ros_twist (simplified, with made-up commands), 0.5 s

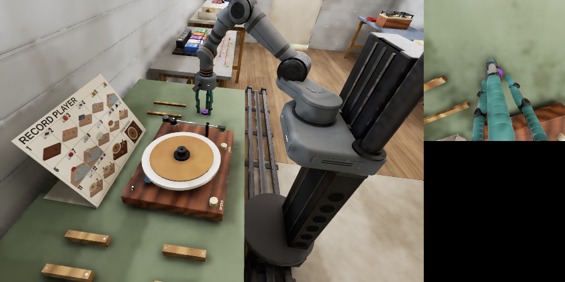R 488 -279 21, -1 0 -100, -94 -33 1, 54. Base. Camera 369 689 651, 5 -75 -66, -99 -12 6

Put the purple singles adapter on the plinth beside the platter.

twist: {linear: {x: 0.000, y: 0.000, z: -0.008}, angular: {x: 0.00, y: -0.01, z: 0.01}}
gripper: {position: 0.002}
cmd_vel: {linear: {x: 0.000, y: 0.000}, angular: {z: 0.000}}
